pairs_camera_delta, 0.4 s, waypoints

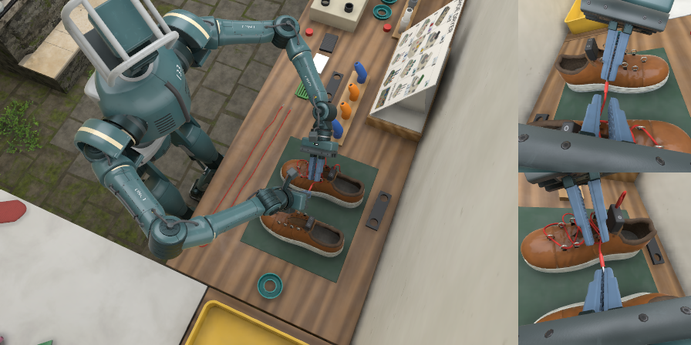R 149 69 1364, 60 -6 80, 79 21 -58, 2. L 177 14 1382, -14 98 16, -78 -21 58, 12. Base. Camera 1392, -2 -43 -90

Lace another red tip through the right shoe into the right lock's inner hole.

R: position x=-1 y=+0 z=-1 rotation rx=+0.0 ry=-0.2 rz=-0.5 grip=-2 | L: position x=-8 y=+11 z=-4 rotation rx=-5.9 ry=-2.0 rz=+3.6 | base forward=+0 left=+0 turn_left=+0.0
